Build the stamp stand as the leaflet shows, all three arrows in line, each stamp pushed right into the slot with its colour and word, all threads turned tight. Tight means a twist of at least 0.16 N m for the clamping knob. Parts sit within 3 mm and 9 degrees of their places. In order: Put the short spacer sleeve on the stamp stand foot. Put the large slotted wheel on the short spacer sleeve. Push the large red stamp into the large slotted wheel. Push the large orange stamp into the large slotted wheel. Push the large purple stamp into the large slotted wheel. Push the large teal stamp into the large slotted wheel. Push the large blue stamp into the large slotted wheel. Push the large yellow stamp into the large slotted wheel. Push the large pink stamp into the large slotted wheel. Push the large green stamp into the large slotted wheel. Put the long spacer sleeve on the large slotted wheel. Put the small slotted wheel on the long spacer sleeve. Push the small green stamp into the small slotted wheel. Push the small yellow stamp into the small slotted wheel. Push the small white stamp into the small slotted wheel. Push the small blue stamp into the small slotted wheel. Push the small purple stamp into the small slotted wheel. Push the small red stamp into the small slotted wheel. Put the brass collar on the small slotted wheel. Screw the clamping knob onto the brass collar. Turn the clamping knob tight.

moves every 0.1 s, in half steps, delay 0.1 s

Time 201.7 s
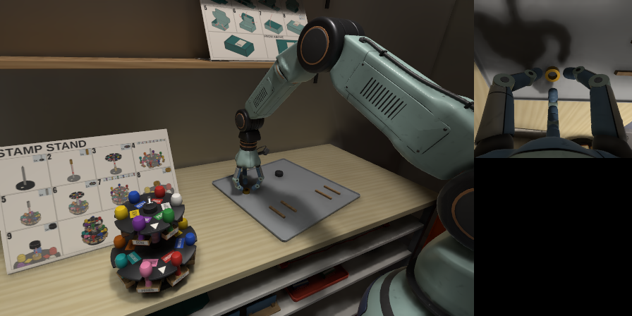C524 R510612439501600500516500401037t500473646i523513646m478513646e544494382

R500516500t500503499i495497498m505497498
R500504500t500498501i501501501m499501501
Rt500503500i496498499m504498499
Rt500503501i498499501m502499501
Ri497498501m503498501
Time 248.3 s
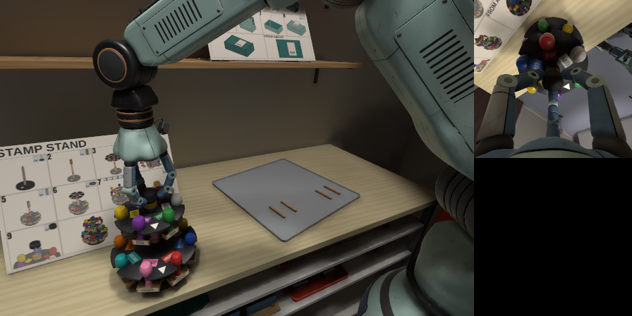C524 R453565353501600502573501432030t500477646i520512646m480512646e530469333

R500500500501554502500t500509497i488493495m511493495
R500500500501582502500
R500500500501600502500i488493494
R500500500501606502500t500510496i487492494m511492495
R500500500501606502500t500511495i486492493m513491494
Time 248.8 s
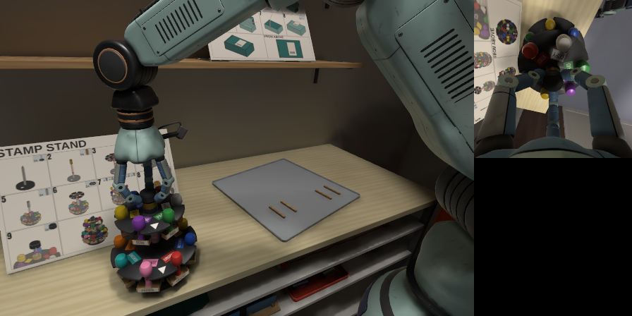C524 R453565353500600503504503400029t500477646i519511646m481512646e530469332

R501500502501608502500t500513495i484491492m515490493
R501500502501610502500t500513494i483490491m515490492
R500500500501608502500
R500500500501606502500m515489491
R501500502501608502500
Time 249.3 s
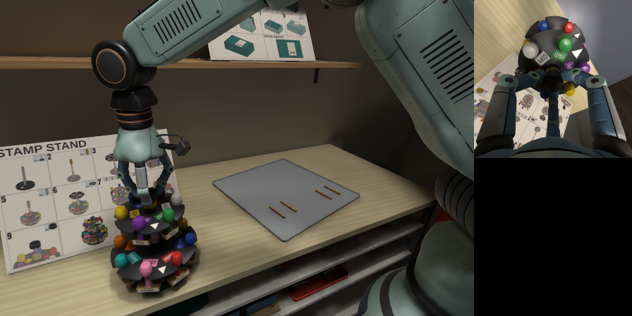C524 R453565353501600503417503445028t500478646i519512646m481512646e530470332

R503500501501608502500
R502500499501608502500
R502500499501608502500
R503500501501608502500
R503500501501608502500
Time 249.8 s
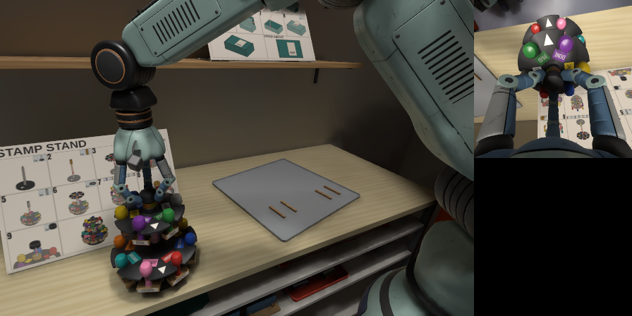C524 R453565353502600503409500542028t500478646i519512646m481512646e530470333

R502500499501608502500
R502500499501608502500
R502500499503610501500
R502500499503608501500
R502500499501604502500
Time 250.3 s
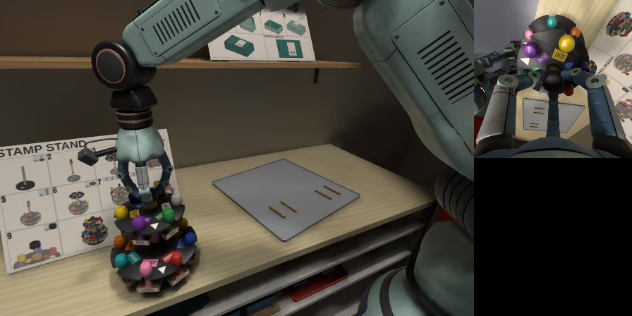C524 R453566353502600502489498599028t500478646i519512646m481512646e530470333

R502500499501596502500
R502502499501588502500
R502502499501578502500m514488492
R500500500503568501500
R500500500502560499500i481493491m511486493
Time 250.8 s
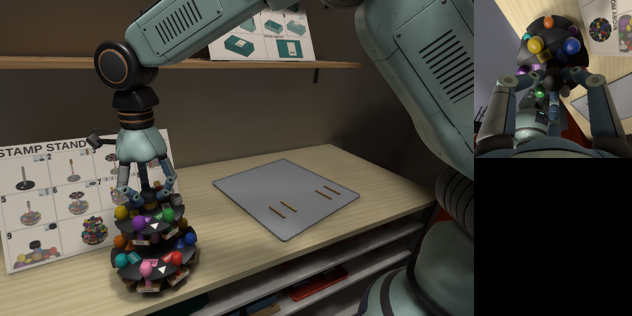C524 R453566353501600502563498578028t500478646i521509646m483514645e530470333

R498502501500550500500
R498502501500540500500i479496491m509484493
R498500501500532500500
R499500503500524500500
R499500503500514500500i477499491m508481492
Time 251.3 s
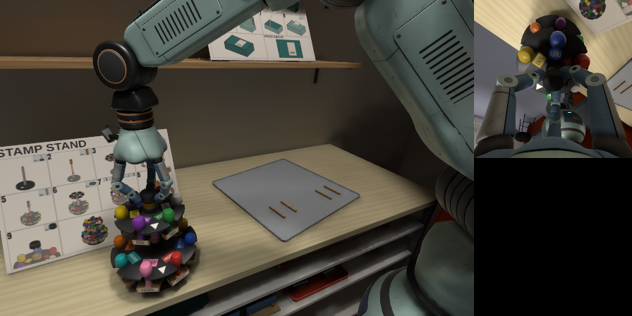C524 R453566353501600502585498552029t500478646i522507646m485516645e530470333

Ri477500491m507479492
hold
Ri476501491m510486493
Rt500510496i482496493m509492495
Rt500503499i494500499m503498499
Rt500499500i501500500m499501500
Rt500497500i502502500m497502500
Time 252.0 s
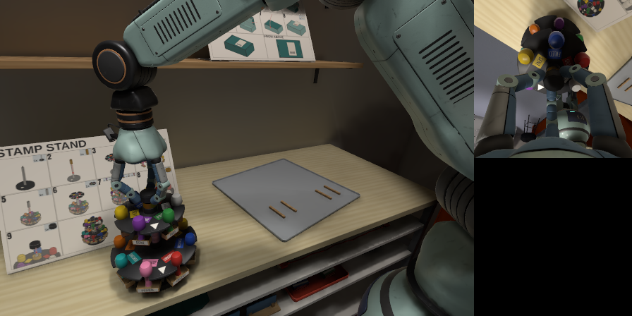C524 R453566353501600502587498550031t500477646i524507646m480508645e530470333

Rt500496500i504503500m496502500
R501502502t500494500i504506500m494505501
Rt500494500i502506500m496505501
Rt500497500m497504501
R500498500
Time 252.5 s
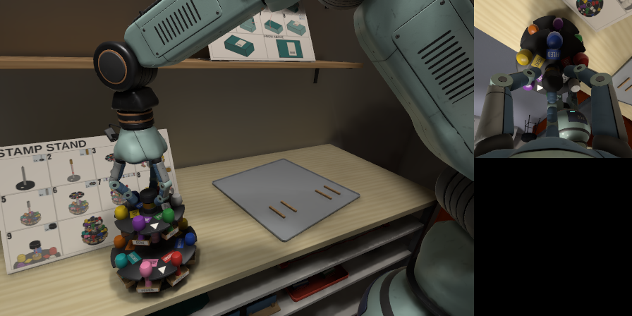C524 R453566353501600502587498550045t500469646i527514646m474514646e530470333

R500486500i500501500m499502500
R500470500i500501500
R502454499m500501500
R507446497500496500500t500498500i501501500m499501500
R521442492500488500500i501501500
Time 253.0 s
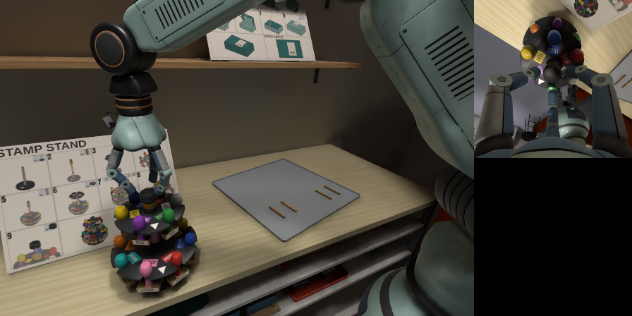C524 R453557353501600502586498551046t500469646i527515646m473516646e533467332

R536442488500478500500t500496500i503502500m497502500
R556450483500466500500
R569462480499458498500t500496500i504503500m496502500
R573468479499456498500i503502500
R568472481499460498500t500497500i503502500m497502500
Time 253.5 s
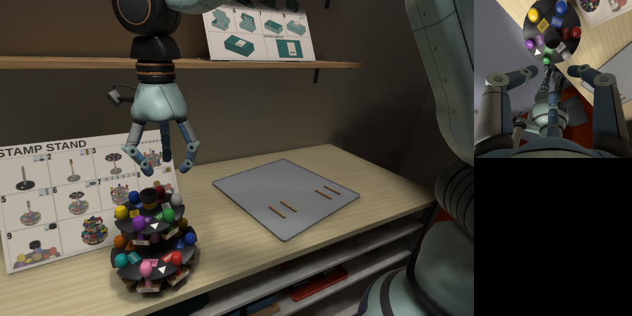C524 R469544349500600502566498575056t500463646i531518647m469518646e549456328

R552478485499470498500m498501500
R531488491499482498500
R513494495499490498500
hold
hold
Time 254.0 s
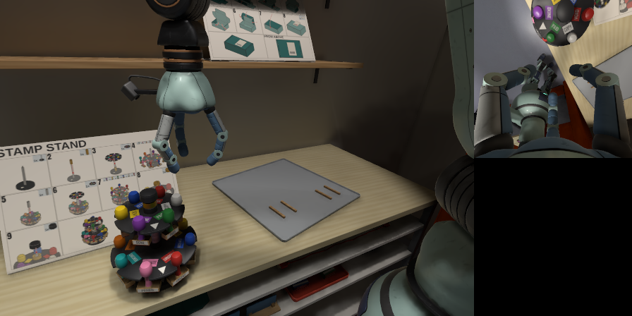C524 R477541346501600502552498585060t500462646i533519647m467519646e557453326

hold
hold
hold
hold
hold
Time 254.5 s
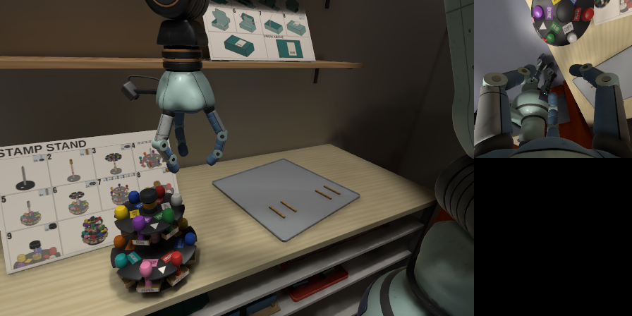C524 R477541346501600502552498585060t500462646i533519647m467519646e557453326

hold
hold
